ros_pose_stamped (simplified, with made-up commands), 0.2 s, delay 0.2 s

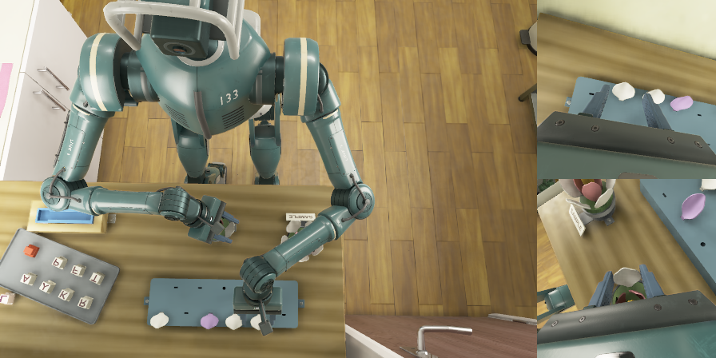R 363 48 61, 17 54 -82, 95 -30 0, 45. L 587 131 82, 52 0 -86, 1 -100 1, 58. Base. Camera 489 152 1087, -26 0 -97, -3 100 0
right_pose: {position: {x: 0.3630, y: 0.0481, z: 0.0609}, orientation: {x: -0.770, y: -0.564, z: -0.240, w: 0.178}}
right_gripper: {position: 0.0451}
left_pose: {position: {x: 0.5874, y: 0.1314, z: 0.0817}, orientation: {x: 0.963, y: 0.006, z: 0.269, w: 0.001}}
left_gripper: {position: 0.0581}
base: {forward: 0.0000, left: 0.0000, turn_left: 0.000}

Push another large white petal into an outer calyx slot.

right_pose: {position: {x: 0.3620, y: 0.0439, z: 0.0500}, orientation: {x: -0.770, y: -0.564, z: -0.239, w: 0.177}}
right_gripper: {position: 0.0376}
left_pose: {position: {x: 0.5875, y: 0.1314, z: 0.0816}, orientation: {x: 0.963, y: 0.006, z: 0.269, w: 0.001}}
